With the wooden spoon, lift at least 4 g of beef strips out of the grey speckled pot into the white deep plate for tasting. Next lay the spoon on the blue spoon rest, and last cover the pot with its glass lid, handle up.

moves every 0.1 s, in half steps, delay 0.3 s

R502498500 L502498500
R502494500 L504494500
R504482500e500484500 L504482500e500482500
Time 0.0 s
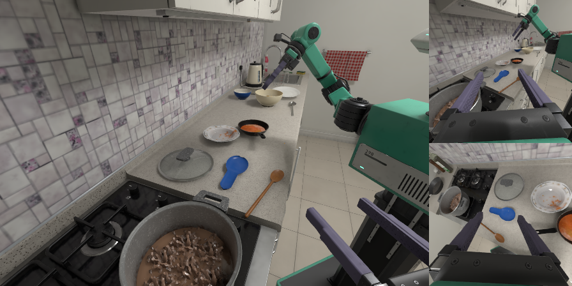C530 R547552446436573477514540590080e630564466 L544562305480507598598500520080e621591261

R504466500e502466500 L502466500e500466500
R504452500e498456500 L504452500e498456500
R504446500e494452501 L504446500e496454500
R502450500e498454500 L502450500e498456500
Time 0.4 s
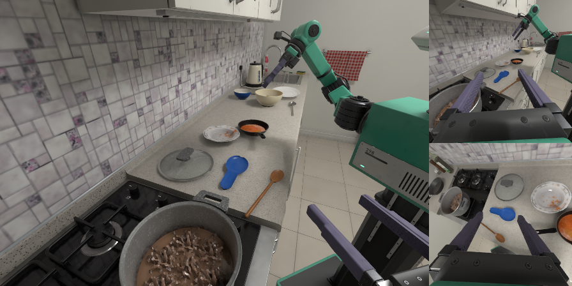C530 R547548446436574477514540590080e630560466 L544558306480507598598500520080e621587261

R502458500e498458500 L502458500e498460500
R502460500e500462500 L502460500e500462500
R502462500e500464500 L504462500e500462500
R504464500e502464500 L504464500e502462500
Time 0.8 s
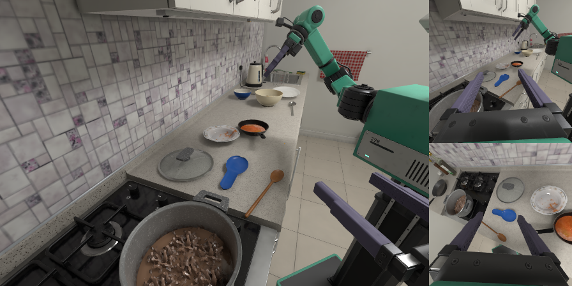C530 R547538446436574477514540590080e630550466 L544547306480507598598500520080e620577261

R504470500e506468499 L504470500e502464502
R502482500e506480499 L502484500e502478502
R502494500 L502496500
hold
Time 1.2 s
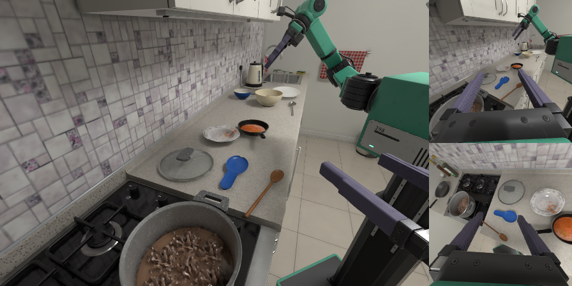C530 R547530446436573477514541590080e630542466 L544539306480507598598500520080e621569261

hold
hold
R488514499495514494493
R470532501491530489478
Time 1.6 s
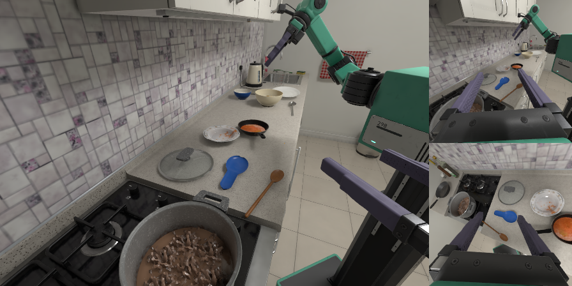C530 R547530446436574477514540590080e630541466 L544539306480507598598500520080e621568261

R456546499486542483500
R447556496484548482492
R442568488484554480500
R443576478483556478500
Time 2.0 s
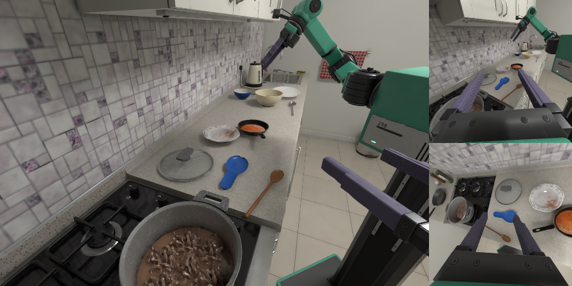C530 R539538446440578486539545581051e629538466 L544539306480507598598500520080e621568261

R450586463481556478500e440478507
R454594453482556480500
R463598442484554480500
R475600434484552482500
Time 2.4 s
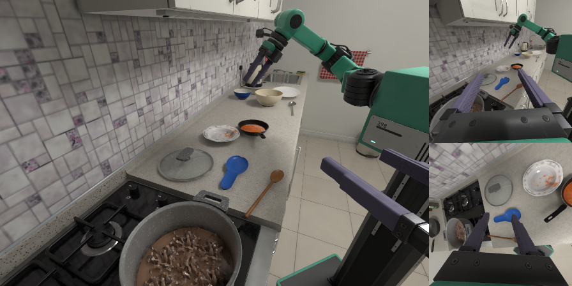C530 R528553441449586497571544555050e620532467 L544539306480507598598500520080e621568261

R490598427484550482500
R503596421484546482500
R513596418484546484500
R519594417484546484496
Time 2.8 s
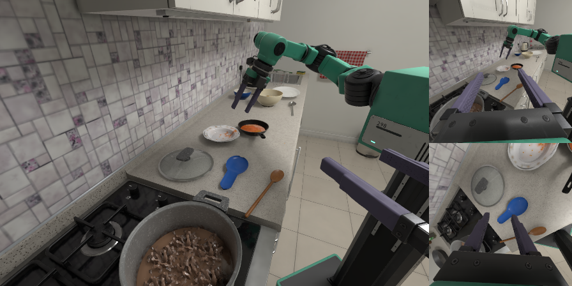C530 R522578425465594504593534513050e602532466 L544539306480507598598500520080e621568261

R529590416484546482500
R537584417486544481491
R535560436489534487500
R529536456491524491500
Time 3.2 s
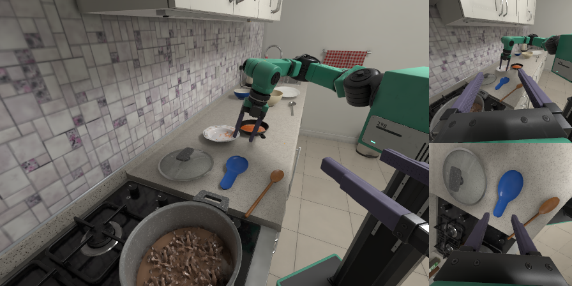C530 R525597409478597503596523481047e586542462 L544539306480507598598500520080e621568261

R527526469493520493500
R527526471493518493500
R525528469493516493494
R518522462e485564477
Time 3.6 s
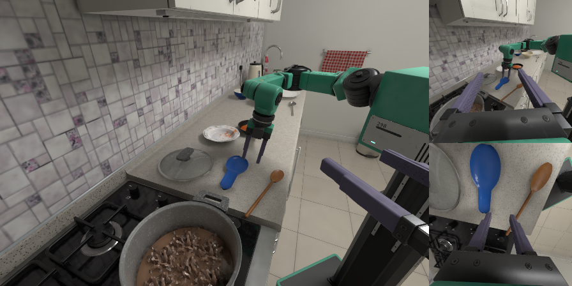C530 R532608397487599500590512458041e580548458 L544539305480507598598500520080e621568261

R513516468498504498500e499606470
R513518492498512496500e519610474
R513518505498514496500e522572483
R514516498498510498500e513540487
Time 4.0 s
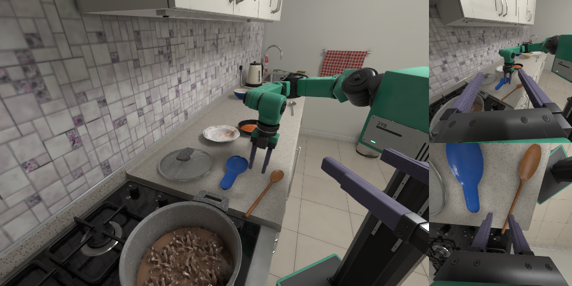C530 R535612391490599498588508453035e578561454 L544539305480507598598500520080e621568261

R511514491498508498500e506534483
R511514489498506498500e510542479
R511514489498506498500e511544477
R511516489498506498500e513540476
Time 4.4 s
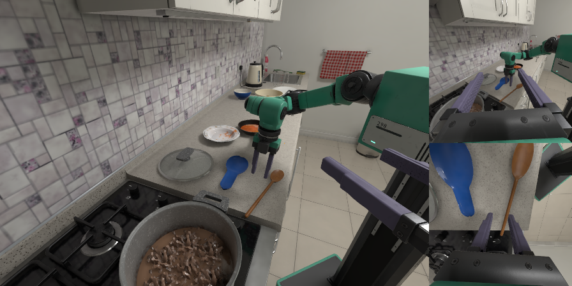C530 R538617390493600496583504445035e581573451 L544539306480507598598500520080e621568261

R513524489498508496500e514536478
R517542490498508496500e522534483
R517556494498508498497e529528489
R514552500e526516497
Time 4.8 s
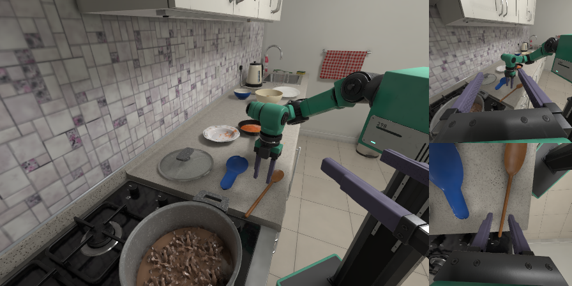C530 R540621387494600495581502441035e585582446 L544539305480507598598500520080e621568261

R509538505
R504518504500500500500
R502504502
hold
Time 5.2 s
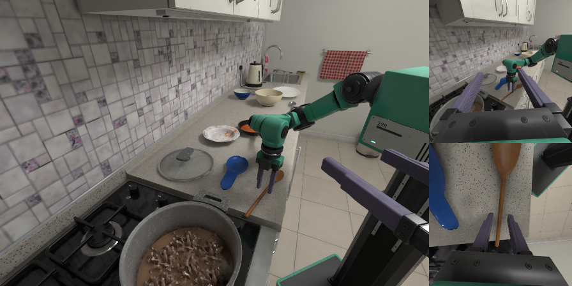C530 R543632387495600494579500438032e590586445 L544539305480507598598500520080e621568261

hold
hold
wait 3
R502498502
R502496502
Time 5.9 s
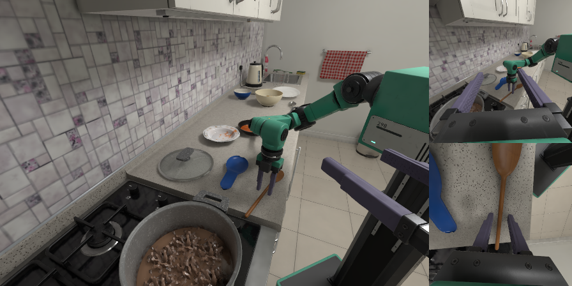C530 R542632387495600494579500438032e591586446 L544539305480507598598500520080e621568261

hold
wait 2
R504512504500500500494
R505526508500500500486
R505526506
